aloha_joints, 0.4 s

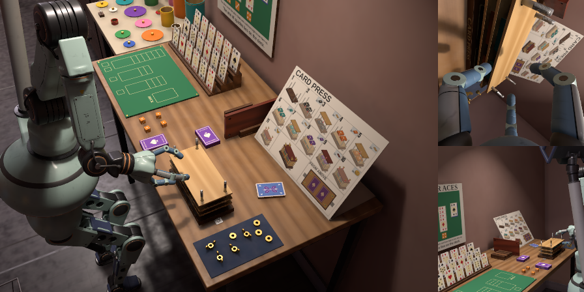R joints 80 21 140 -79 -65 25, 241 -345 139, 86 -13 -49, 47 -14 87, 76, tips 0 -47 148, 39 23 148, -40 23 147. Torso joints 228. Base. Camera -28 -1146 1079, 32 63 -71, 89 -45 0
[1.390, 0.361, 2.449, -1.378, -1.142, 0.437, 0.53, 0.000, -0.047, 0.148, 0.039, 0.023, 0.148, -0.040, 0.023, 0.147, 0.228, 0.000, 0.000, 0.000]

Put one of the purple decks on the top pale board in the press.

[1.081, 0.078, 2.535, -0.842, -0.682, 0.761, 0.66, 0.000, -0.055, 0.147, 0.048, 0.028, 0.147, -0.048, 0.027, 0.147, 0.228, 0.000, 0.000, 0.000]
